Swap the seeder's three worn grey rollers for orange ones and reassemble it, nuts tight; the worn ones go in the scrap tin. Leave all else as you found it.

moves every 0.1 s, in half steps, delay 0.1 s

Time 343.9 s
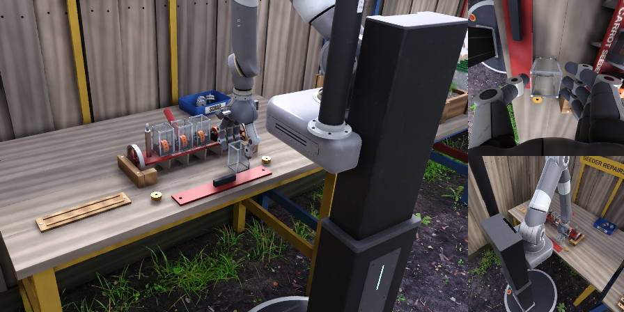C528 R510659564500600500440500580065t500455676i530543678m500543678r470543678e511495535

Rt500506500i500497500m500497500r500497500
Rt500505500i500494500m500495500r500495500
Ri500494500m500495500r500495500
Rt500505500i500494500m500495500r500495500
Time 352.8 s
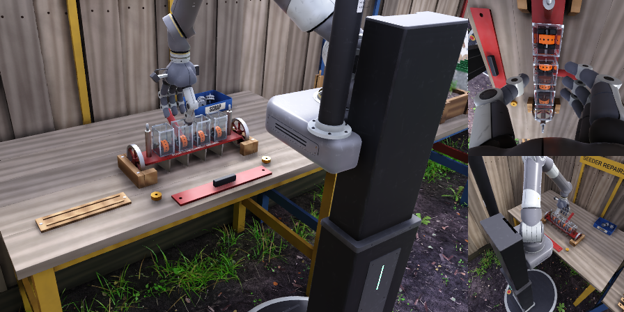C528 R461634571500600500442500581065t500455676i530543678m500543678r470543678e497498507

hold
R502522499
R503546501
R501550502
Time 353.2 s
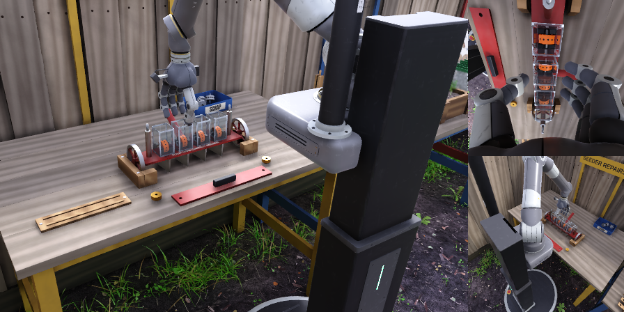C528 R461635571500600500442500581065t500455676i530543678m500543678r470543678e496499508

R498540501e484522509
R500522500e490514503
Re498504501
R503500501499500503500
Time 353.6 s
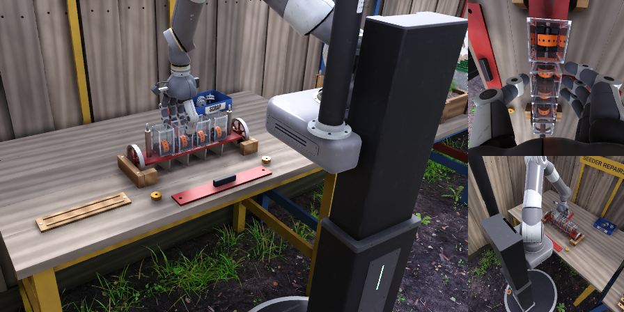C528 R461644571500600500442500581065t500455676i530543678m500543678r470543678e493504510

R502500499
hold
Rt500504500i500496500m500496500r500496500
Rt500512500i500489500m500489500r500488500
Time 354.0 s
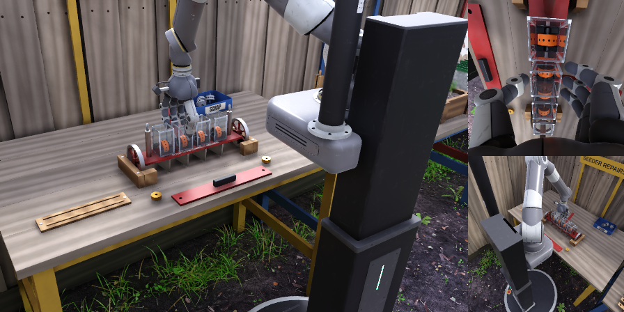C528 R462644571499600500442500581065t500455676i530543678m500543678r470543678e493503511

Rt500503500i500498500m500498500r500498500
Rt500502500i500497500m500498500r500498500
Rt500505500i500495500m500495500r500495500
Rt500505500m500495500r500495500
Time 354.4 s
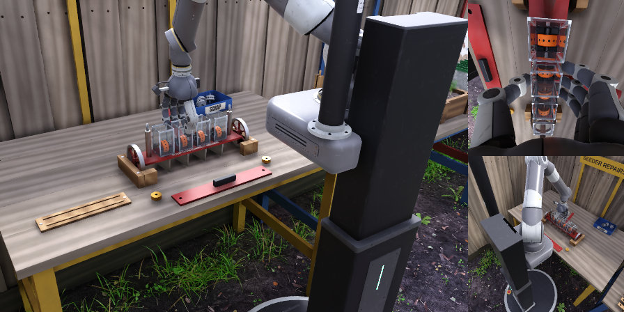C528 R461644571499600500442500581055t500460676i530538678m500538678r470538678e493503511

Rt500505500m500495500r500495500
Rt500503499i500499499m500498499r500499499
Rt500508498i500497499m500496499r500497499
Rt500512497i500494499m500494499r500495499
R500496500t500512497i500494499m500494499
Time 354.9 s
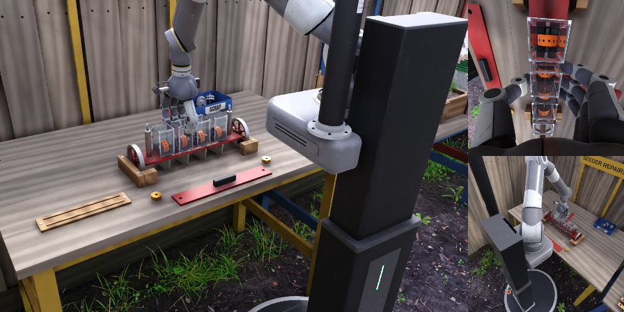C528 R461644571499600500442500581049t500463676i530534678m500535678r470534678e493503511

R500482500t500512497i500493498m500493498r500494499
R500468500
R501462502
R501460502m500493499
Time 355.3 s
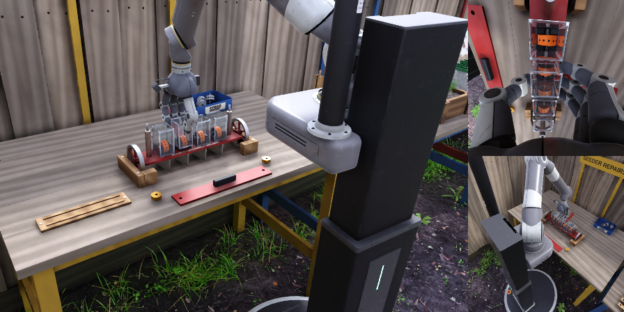C528 R461641571499600500442500581048t500463676i530533678m500534678r470533678e495501510

R500458500
R502454496e515478478
R512462484e517476474
R522474467
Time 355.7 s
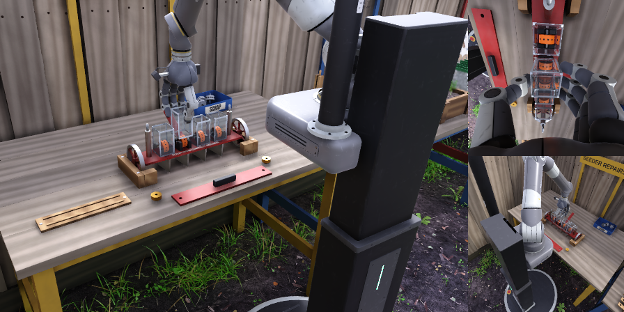C528 R462631571499600500442500581048t500463676i530533678m500534678r470533678e498496507

R536488450
R549498436
R558504424
R559510421
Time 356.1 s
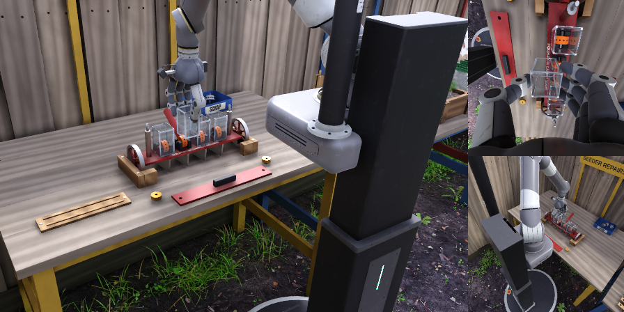C528 R469628561499600500442500581048t500463676i530533678m500534678r470533678e505489501

R548522431
R537538447
R523558468e473520501
R513574483e454536517
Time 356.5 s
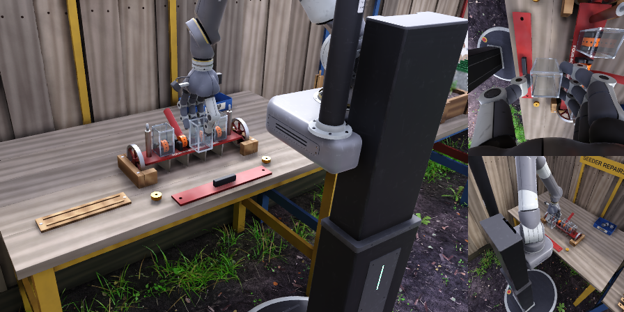C528 R480633546499600500442499581048t500463676i530533678m500534678r470533678e511484496

R507580492e451542532
R502574496e456542541
R500558500500500500500e468534537
R500544500e477526529
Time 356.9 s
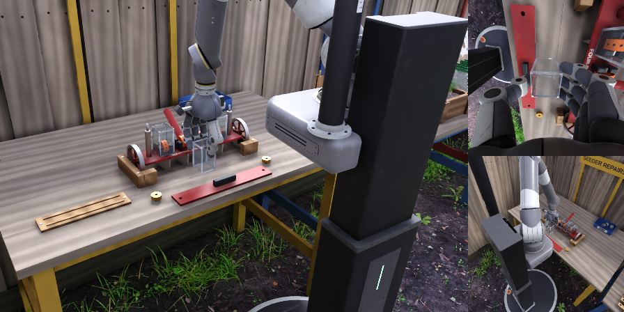C528 R481650543500600500442500581048t500463676i530533678m500534678r470533678e501493501

R500532500
R501526502
R500514500
R500504500
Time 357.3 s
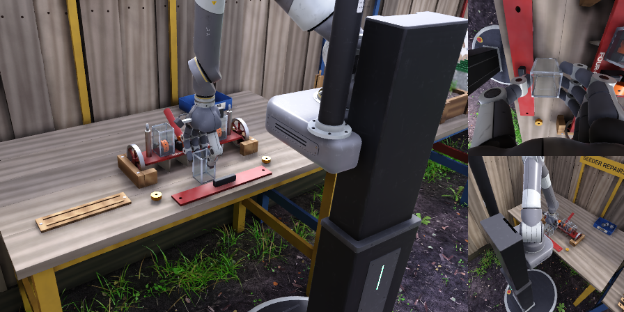C528 R481658543500600500442500581048t500463676i530533678m500534678r470533678e496498507

hold
hold
Rt500509498i500495499m500494499r500496499
Rt500503500i500498500m500498500r500499500
Rt500499500i500501500m500501500r500501500
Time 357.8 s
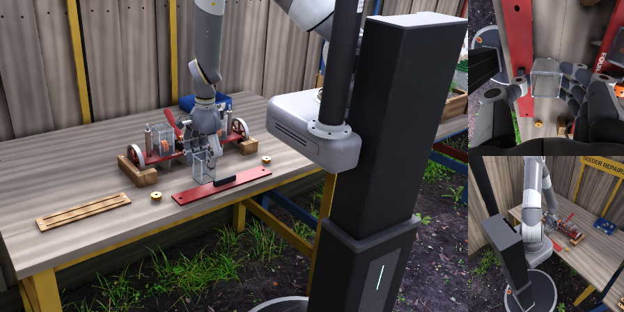C528 R481659543500600500442500581048t500463676i530534678m500535678r470534678e496499508

Rt500498500i500502500m500502500r500502500
Rt500497500i500503500m500504500r500503500
Rt500497500i500504500m500504500r500504500
hold
Rr500503500
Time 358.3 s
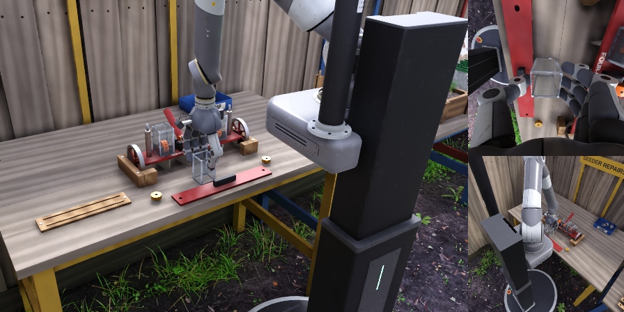C528 R481659543500600500442500581056t500460676i530537678m500539678r470537678e496498508

Ri500502500
R500498500i500501500
R500494500
R500478500
R500456500
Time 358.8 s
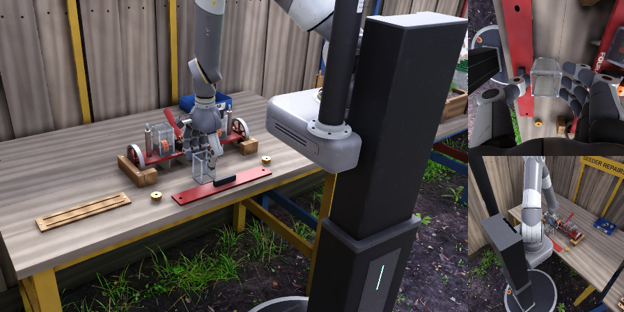C528 R481658543500600500442500581057t500459676i530539678m500539678r470539678e497498507

R500432500
R499418503
R494420510
R485432522
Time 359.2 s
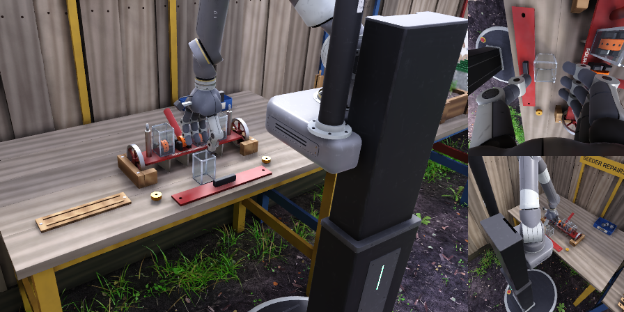C528 R481642544499600500442500581057t500459676i530539678m500539678r470539678e504490500

R471452542e505496488
R459470558
R448486571
R443496578
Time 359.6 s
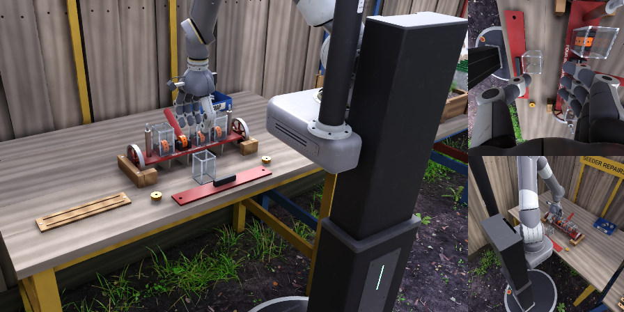C528 R474633553500600500442500581057t500459676i530539678m500539678r470539678e507487498

R447506573
R455514562
R467528544
R479542528e468540520
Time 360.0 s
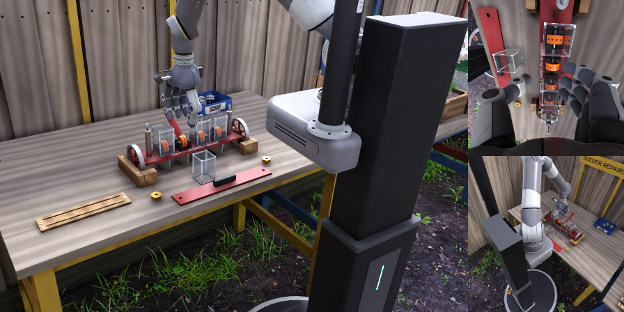C528 R463635568500600499442501581057t500459676i530539678m500539678r470539678e499496506

R489556513
R498564504
R500558500
R503548501
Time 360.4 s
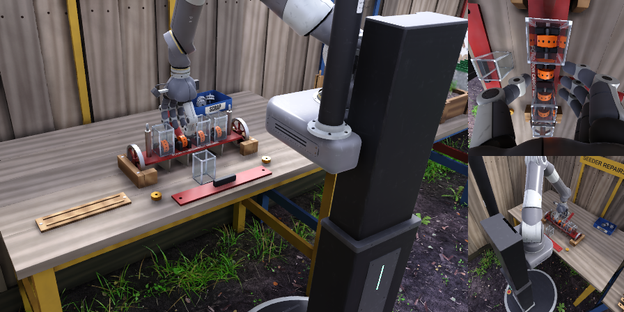C528 R461647571500600499442501581057t500459676i530539678m500539678r470539678e492505511

R502540499
R500534500
R500520500
hold
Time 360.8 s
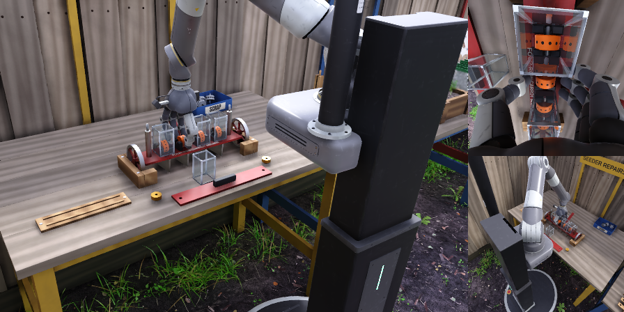C528 R461656571500600500442500581057t500459676i530539678m500539678r470539678e489510514

hold
hold
Rt500510500i500493500m500490500r500493500
Rm500491500
Rt500509500i500495500m500491500
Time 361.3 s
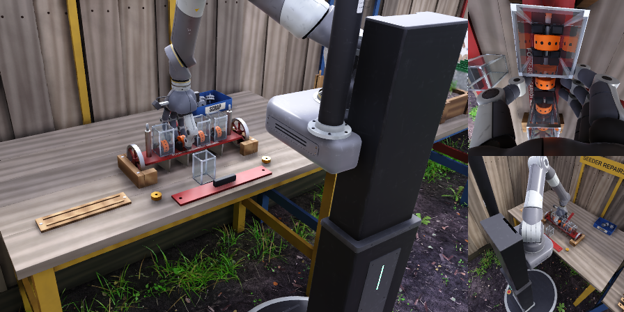C528 R461656571500600500442500581054t500460676i530538678m500538678r470538678e489511514

Rm500492500
hold
Rt500502500
Rt500503500m500494499
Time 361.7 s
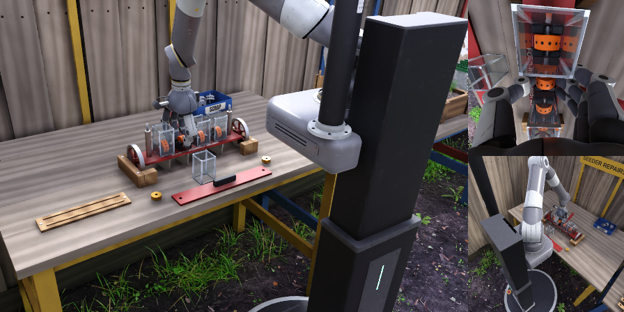C528 R461656571500600500442500581036t500468676i530533678m500528679r470533678e489511514

Rt500504499m500491498
Rt500505499m500489497
Rt500506498m500488497
Rt500507498m500487496
Rt500508497
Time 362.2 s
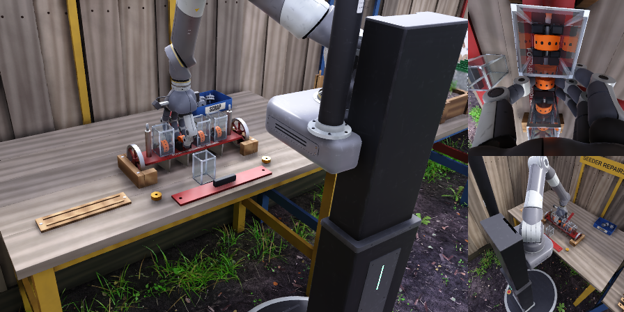C528 R461656571500600500442500581034t500468676i530533678m500525679r470533678e489511514

R502496499
R502476499
R500452500
R500426500
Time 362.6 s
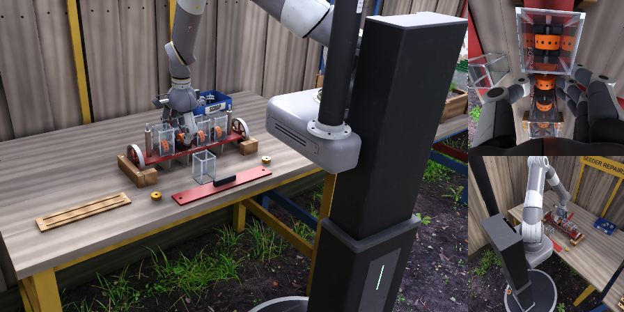C528 R461652571500600500442500581034t500469676i530533678m500525679r470533678e489509514

R500410500e531452469
R501402502e534452467
R502408503
R503426517498508501500
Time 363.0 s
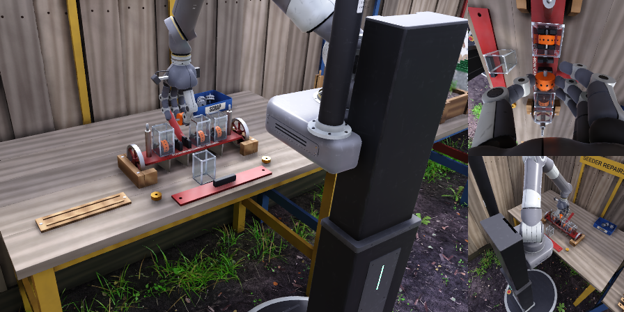C528 R461633571499600500442499581034t500469675i530533678m500525679r470533678e496499508

R505448534499516503500
R508472551498522504500
R509490561497528506500
R511500572498534508500
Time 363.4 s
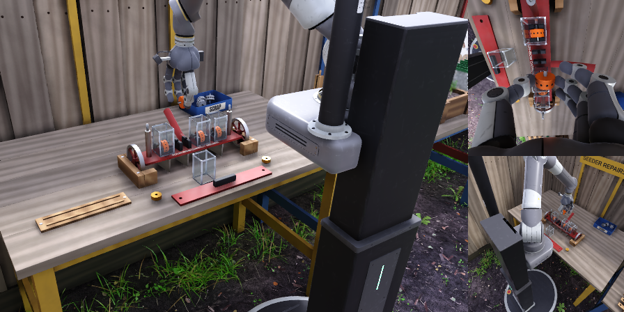C528 R463623579496600499453499588034t500469675i530533678m500525679r470532678e501494509

R512502578499536510500
R514504582500536512500
R515508583501536511500e490524543
R515512588501538511500
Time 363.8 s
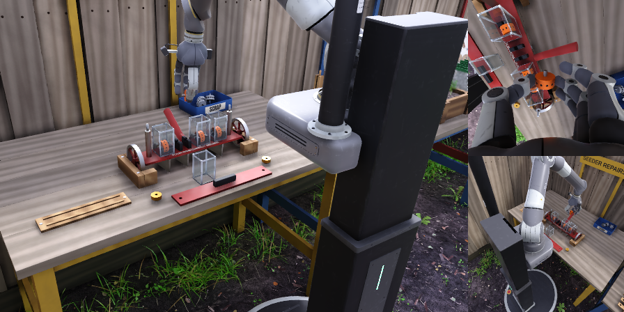C528 R465624597489599500479498598034t500469675i530533678m500525679r470532678e500498519

R514518591503538510500
R516522597503536510500
R516524601503536510500
R515528604506536510500
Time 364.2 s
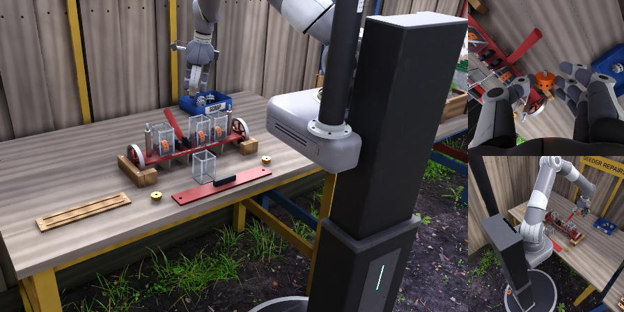C528 R468628617483598505507496600034t500469675i530533678m500525679r470532678e498506530

R515532604508534509500
R516534601507532508500e495560556
R516534601507532508500e497564555
R514534602507532508500e502566556
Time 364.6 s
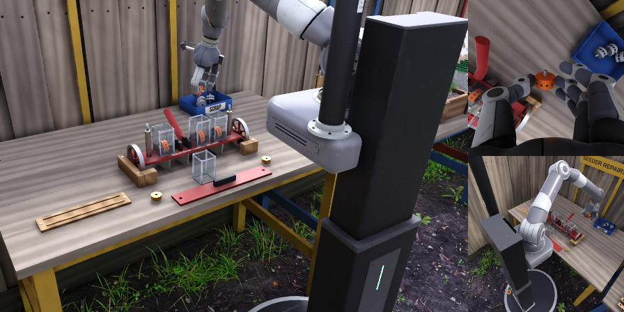C528 R472635640480597513533494594034t500469675i530533678m500525679r470532678e497518544

R514534602507532508500e508566555
R514536602508530507500e511572556
R514536602511530507500e513574552
R514534602511532507500
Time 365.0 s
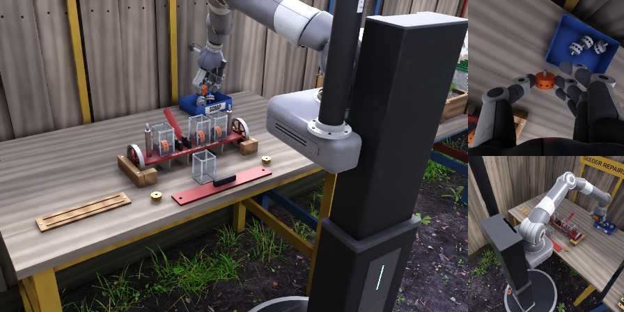C528 R475643663479595522554493584034t500469675i530533678m500525679r470532678e498534557

R514532602510532506500
R512530594509528504500
R510528582507526505500
R508520562507520505500
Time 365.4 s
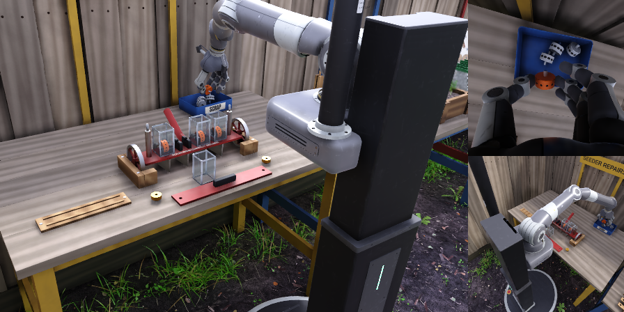C528 R479650684482593531572491569034t500469675i530533678m500525679r470532678e505552569

R506514543506512503500
R500506521505506502500
hold
hold
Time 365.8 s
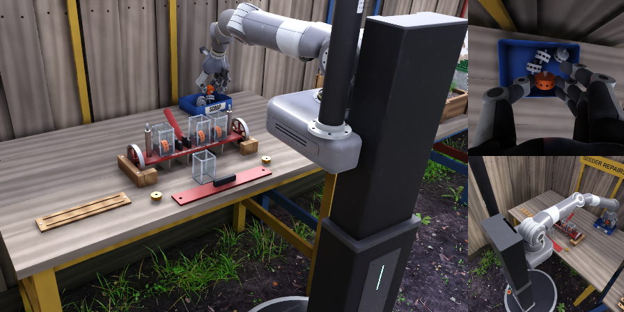C528 R480653692484592535578490562034t500469675i530533678m500525679r470532678e511562575

R498498501
hold
hold
R499522498
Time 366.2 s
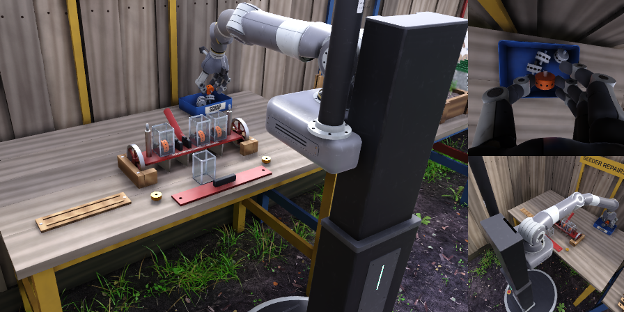C528 R480653692484592536578490562034t500469675i530533678m500525679r470532678e511562574

R499542498
R503550501
R503538501
R500520500
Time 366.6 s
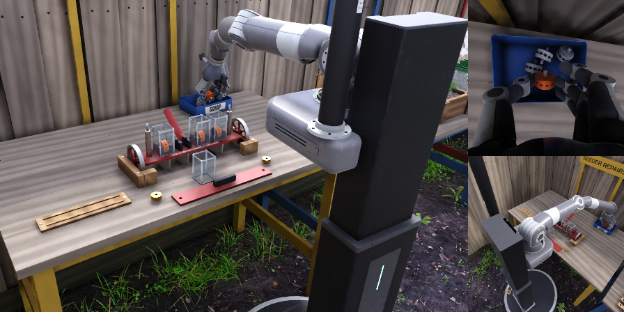C528 R480661692484592535578490562034t500469675i530533678m500525679r470532678e512567575

hold
hold
hold
R499476498
R500454496
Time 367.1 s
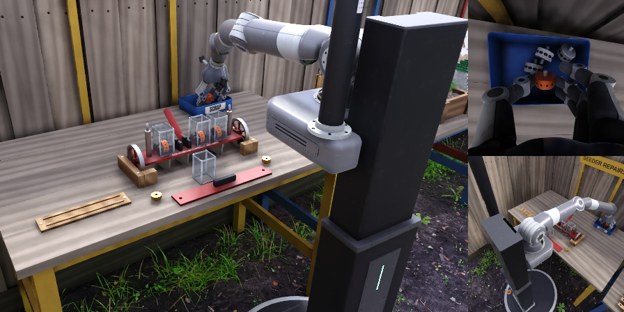C528 R480663692484592536578490562034t500469675i530533678m500525679r470532678e513569576

R498438485499496498500
R499436473496492498500e473440476
R494444453496484498500e462430462
R493456431494478497500
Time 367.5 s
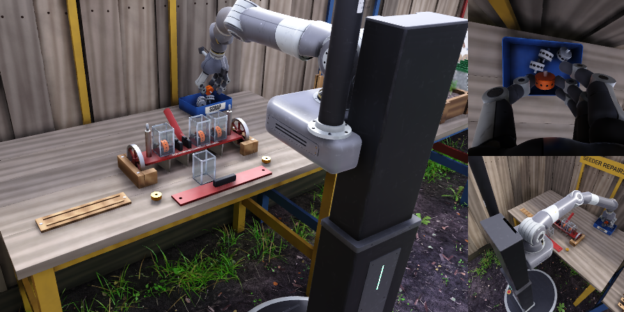C528 R479651689483592534576490565034t500469675i530533678m500525679r470532678e508557572

R487464411493474495500
R487468404493470495500
R487470399492468493500
R487470399492470493500
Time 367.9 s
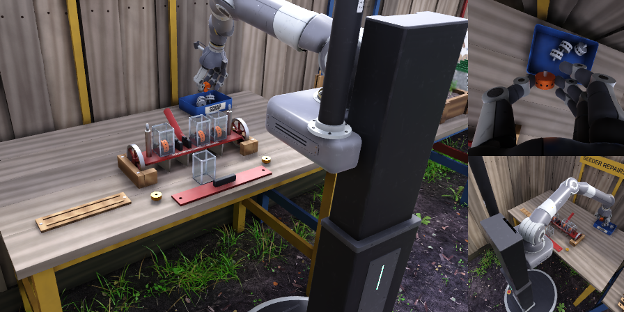C528 R476643671479594528562491578034t500469675i530533678m500525679r470532678e500539561

R484470399492470493500
R487470399493468492500e487440445
R487470399493468492500
R487470399492468491500
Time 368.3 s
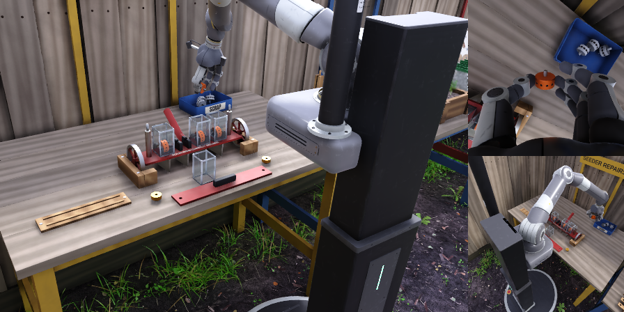C528 R473636649478596519541492591034t500469675i530533678m500525679r470532678e497523549

R485470400492468491500
R485472400493468492500
R484472399495466491500
R485474400496464489500
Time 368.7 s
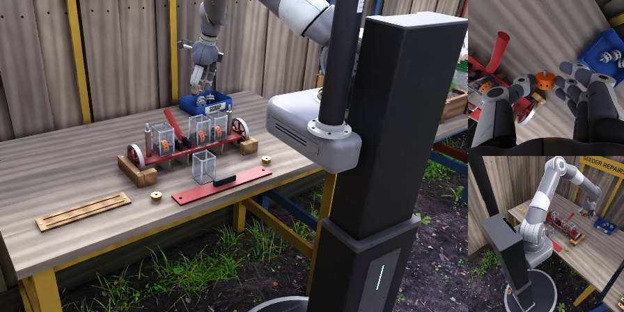C528 R470630626480597510518494598034t500469675i530533678m500525679r470532678e497510537

R484478403496464489500e502466442
R485482408496464489500
R487486411496464489500
R488488415497464490500
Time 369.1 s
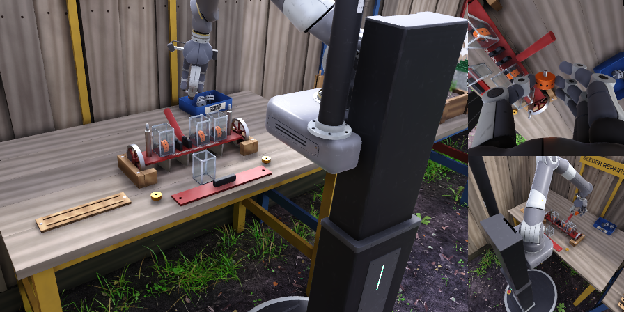C528 R467625605485599503491495599034t500469675i530533678m500525679r470532678e499501524

R490492421499466489500
R487494425500466488500
R486498427500464488500
R488500431500466491500
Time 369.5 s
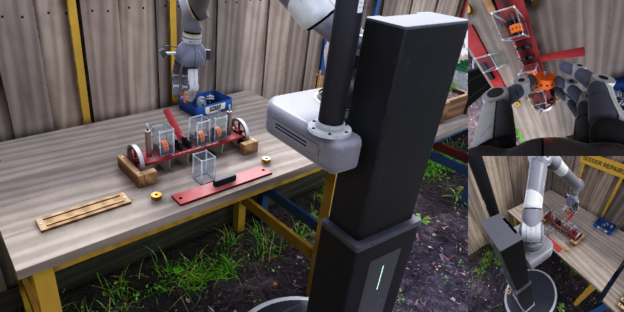C528 R464623587492600500465497594034t500469675i530533678m500525679r470532678e501496514

R490508441501472493500e496496465
R494520453501478493500
R496540468500484496500
R496558481501492497500
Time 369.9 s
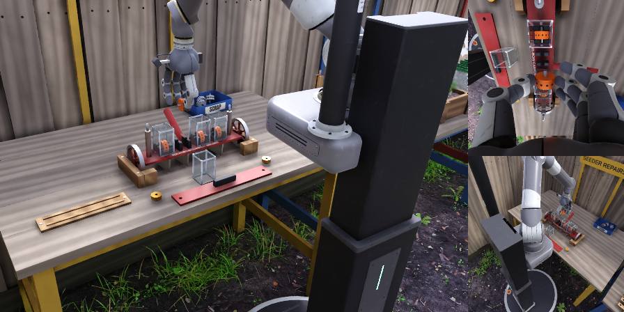C528 R462625573499600500445499583034t500469675i530533678m500525679r470532678e500494506

R500572491
R501576497500498500500
R500564500
R501544502
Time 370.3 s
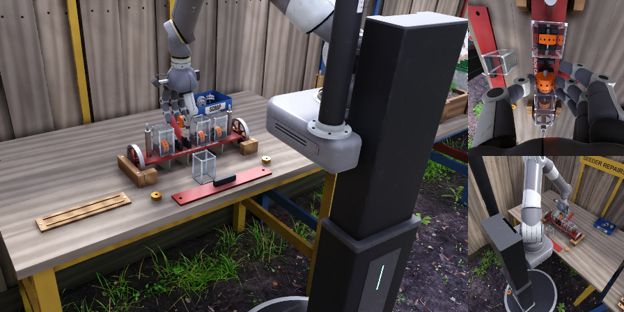C528 R461640571500600500441500581034t500469675i530533678m500525679r470532678e494501509

R500522500
hold
hold
hold
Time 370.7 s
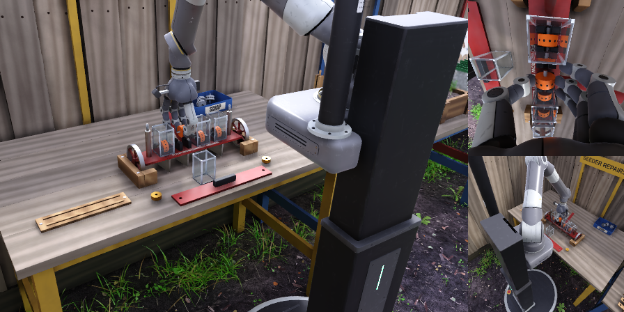C528 R462646571500600500441500581034t500469675i530533678m500525679r470532678e492505511

R497500499502502496500
R495500498504502495500e485516474
R495506498502502496500e485516481
R499514498e489514497
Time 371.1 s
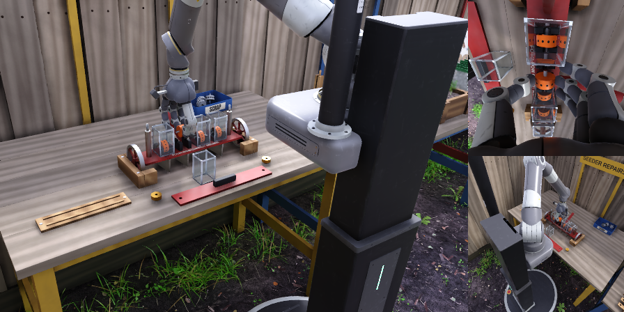C528 R461646571502600502442500581034t500469675i530533678m500525679r470532678e491506508

R501518502e493510504
R503518501e494510506
R502522499e494512506
R500526500e493514508
